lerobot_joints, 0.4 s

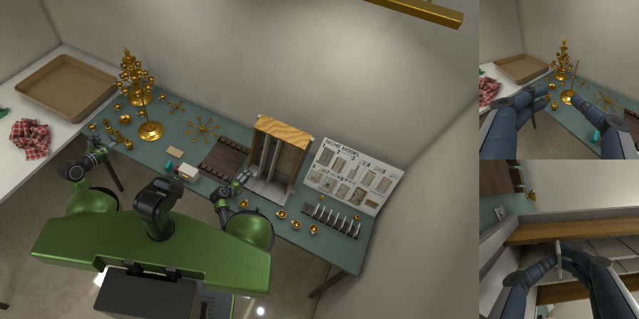R joints -22 3 84 -52 -62 71, 638 -207 895, 82 -57 9, -6 8 100, 0, tips 0 -8 144, 12 8 146, -12 7 146. L joints 49 11 141 70 -97 76, 502 436 1221, 91 25 -35, 26 -97 0, 34, tips 0 26 145, 12 -25 147, -12 -25 146. Torso joints 633. Base. Camera -217 -183 2276, 56 2 -83, 14 -99 6
{"right_j1.pos": -21.6, "right_j2.pos": 3.1, "right_j3.pos": 83.6, "right_j4.pos": -52.1, "right_j5.pos": -61.8, "right_j6.pos": 71.4, "right_grip.pos": 0, "right_thumb_x.pos": 0.0, "right_thumb_y.pos": -8.4, "right_thumb_z.pos": 144.4, "right_index_x.pos": 11.5, "right_index_y.pos": 7.9, "right_index_z.pos": 146.2, "right_middle_x.pos": -11.5, "right_middle_y.pos": 7.1, "right_middle_z.pos": 146.5, "left_j1.pos": 48.9, "left_j2.pos": 11.0, "left_j3.pos": 141.2, "left_j4.pos": 70.1, "left_j5.pos": -97.1, "left_j6.pos": 76.0, "left_grip.pos": 27, "left_thumb_x.pos": 0.0, "left_thumb_y.pos": 25.6, "left_thumb_z.pos": 145.2, "left_index_x.pos": 11.5, "left_index_y.pos": -25.1, "left_index_z.pos": 146.8, "left_middle_x.pos": -11.5, "left_middle_y.pos": -25.2, "left_middle_z.pos": 146.5, "t1.pos": 633.0, "forward.pos": 0.0, "left.pos": 0.0, "turn_left.pos": 0.0}

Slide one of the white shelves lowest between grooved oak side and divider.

{"right_j1.pos": -21.2, "right_j2.pos": 3.7, "right_j3.pos": 82.9, "right_j4.pos": -52.0, "right_j5.pos": -61.5, "right_j6.pos": 71.1, "right_grip.pos": 0, "right_thumb_x.pos": 0.0, "right_thumb_y.pos": 11.6, "right_thumb_z.pos": 133.5, "right_index_x.pos": 11.5, "right_index_y.pos": -8.7, "right_index_z.pos": 138.1, "right_middle_x.pos": -11.5, "right_middle_y.pos": -11.4, "right_middle_z.pos": 137.1, "left_j1.pos": 49.0, "left_j2.pos": 11.0, "left_j3.pos": 141.3, "left_j4.pos": 70.1, "left_j5.pos": -97.1, "left_j6.pos": 76.0, "left_grip.pos": 27, "left_thumb_x.pos": 0.0, "left_thumb_y.pos": 25.7, "left_thumb_z.pos": 145.1, "left_index_x.pos": 11.5, "left_index_y.pos": -25.2, "left_index_z.pos": 146.7, "left_middle_x.pos": -11.5, "left_middle_y.pos": -25.3, "left_middle_z.pos": 146.4, "t1.pos": 633.0, "forward.pos": 0.0, "left.pos": 0.1, "turn_left.pos": 0.0}
